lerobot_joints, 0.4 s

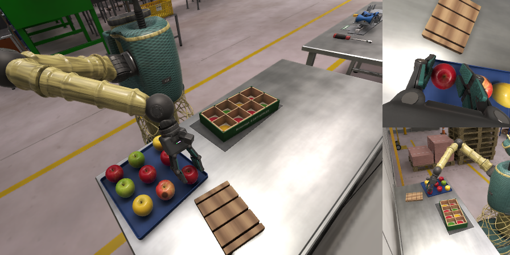R joints 131 44 46 108 90 54 57, 813 -244 68, 45 1 -89, 4 -100 0, 57. Torso joints 500. Camera 1171 -386 599, -67 33 -67, 55 82 -14
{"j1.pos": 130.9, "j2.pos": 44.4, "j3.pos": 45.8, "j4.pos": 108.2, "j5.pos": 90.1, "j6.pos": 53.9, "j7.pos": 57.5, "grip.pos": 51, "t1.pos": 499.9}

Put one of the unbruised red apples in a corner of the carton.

{"j1.pos": 132.1, "j2.pos": 44.4, "j3.pos": 46.4, "j4.pos": 107.9, "j5.pos": 91.7, "j6.pos": 55.2, "j7.pos": 56.4, "grip.pos": 50, "t1.pos": 499.9}
